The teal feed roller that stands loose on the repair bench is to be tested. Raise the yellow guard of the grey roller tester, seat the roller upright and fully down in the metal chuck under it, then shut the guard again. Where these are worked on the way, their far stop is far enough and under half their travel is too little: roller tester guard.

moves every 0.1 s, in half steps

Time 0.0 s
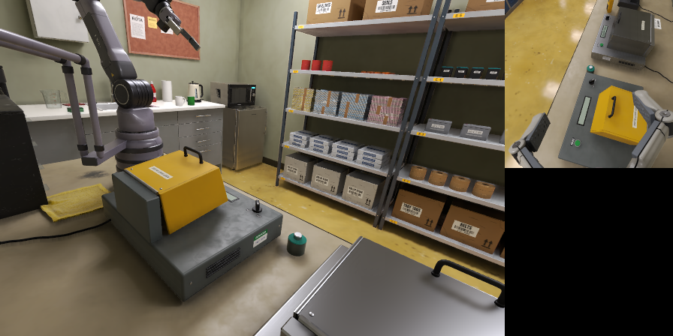C521 R453482439566563459469473409092

hold
R507510489505504496500
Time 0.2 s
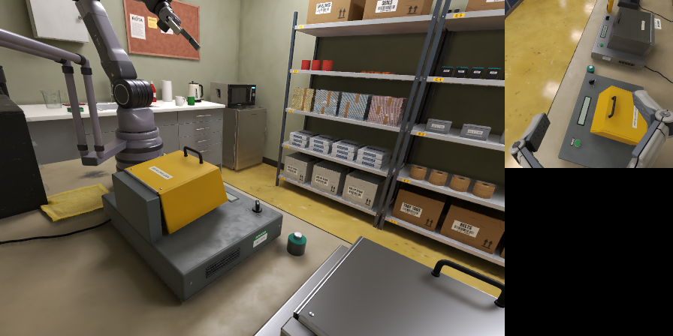C521 R453483439566562459468473409092

R520528472514512491500
R531546456522522484500
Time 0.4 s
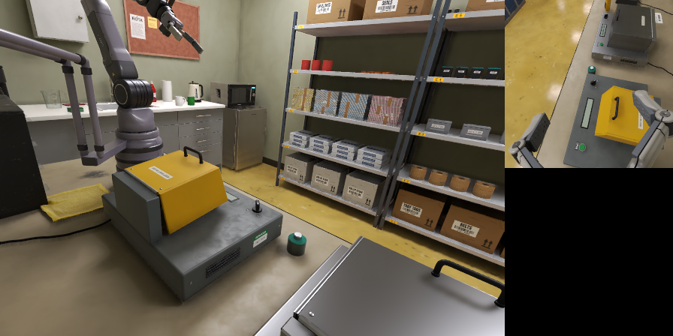C521 R456487435567562459462481409092

R540560444528530478500
R535556446525530479500
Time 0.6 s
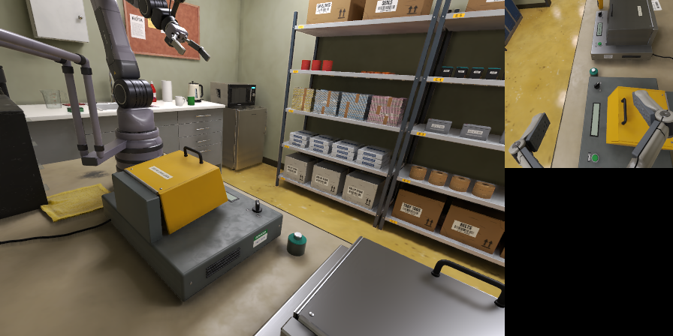C521 R460493429567561458450495413092

R521540461514524487500
R513528477510518492500
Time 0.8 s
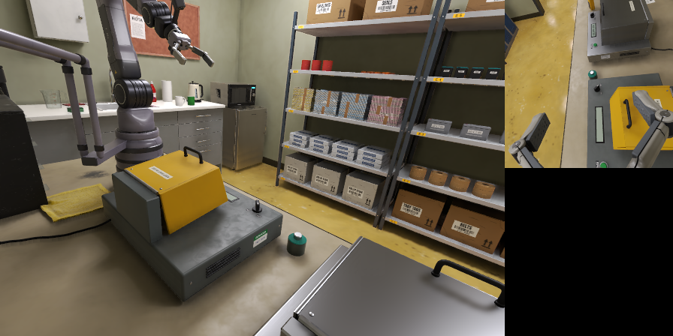C521 R462497426566560455443501418092

R510526480508516493500
R512524479508516493500
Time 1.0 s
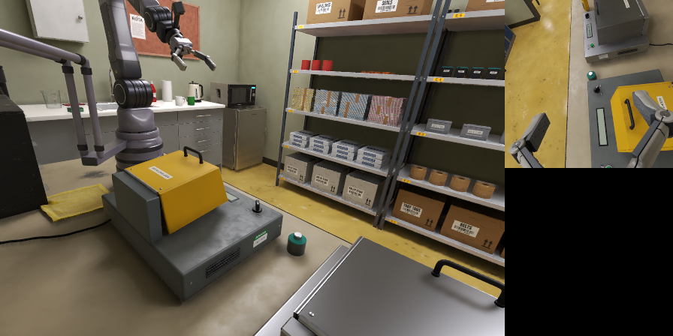C521 R463500423565560453439505421092

R514524480508516493500
R514528478509520495500
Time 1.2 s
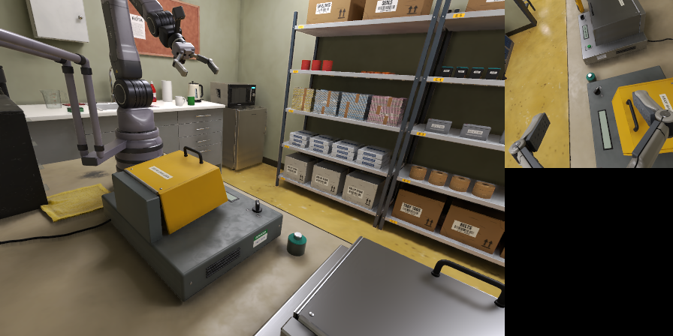C521 R465502421564560451434510425092

R511532475509526497500
R511536475509530497500
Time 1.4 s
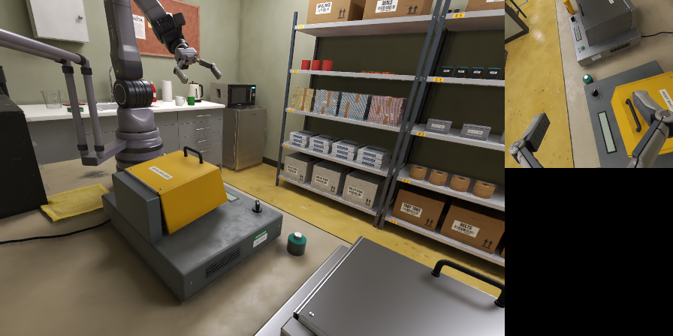C521 R466506418559561447427513433092

R510540473511532496500
R509546470513542496500
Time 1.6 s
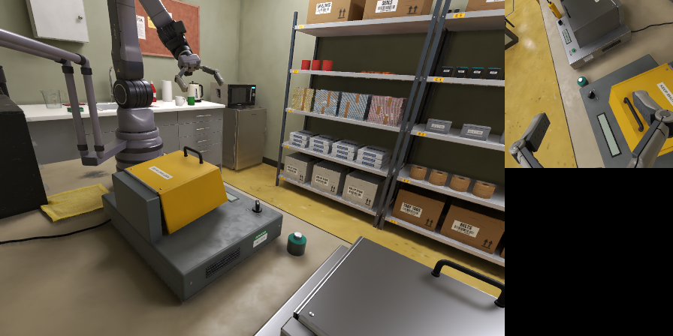C521 R467511415553562442419517444092

R508552468512552498500
R504554473511556501500
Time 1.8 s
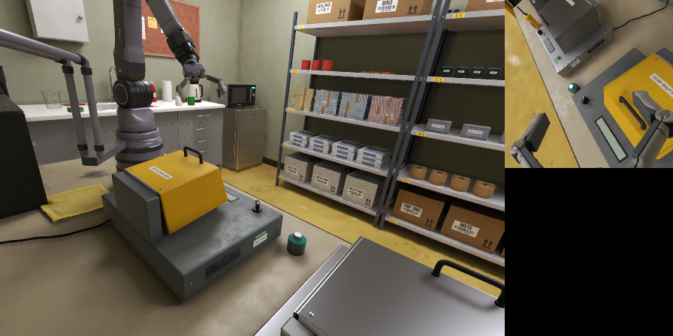C521 R468517411540565436409520463092

R499552479511556502500
R496550487510556505500
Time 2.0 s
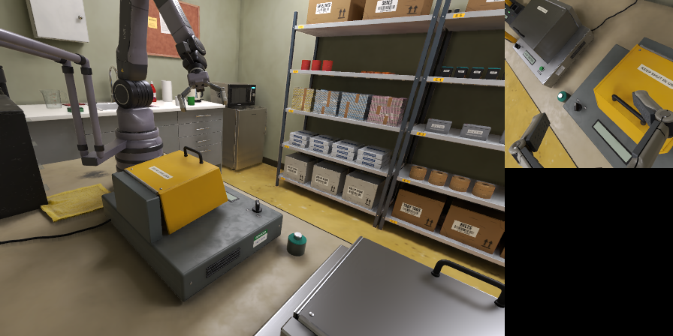C521 R468521410529567432404520479092

R493548492509556508500
R492546494510556509500
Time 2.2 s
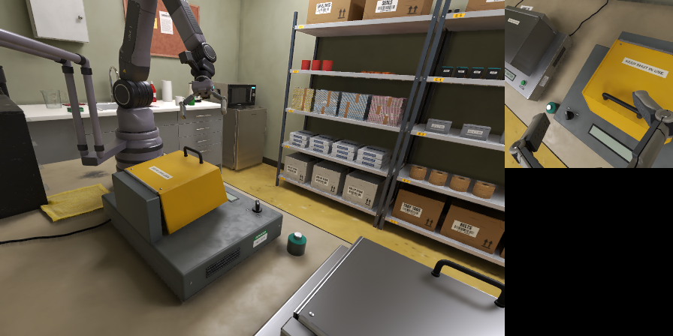C521 R467527408508571430402517506092

R490544497510556509500
R489538498510556509500
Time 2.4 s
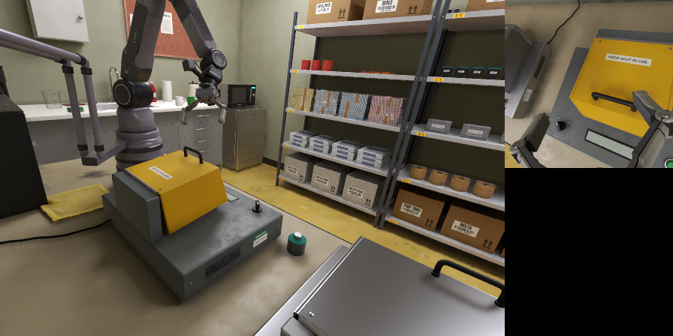C521 R466532408491574433405513527092

R489536498510556509500
R489536499510554511500
